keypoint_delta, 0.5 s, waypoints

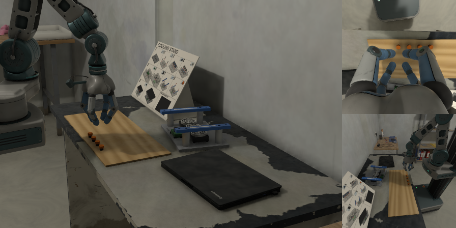R -242 516 1491, 0 100 0, 32 0 95, 32, tips 0 -25 157, 25 0 157, 0 25 157, -25 0 157. Base. Camera 641, 0 32 95, 100 -1 0

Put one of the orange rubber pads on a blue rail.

R501594497501500496503499505t500499500i500500500m500500501r500500500 B500500500
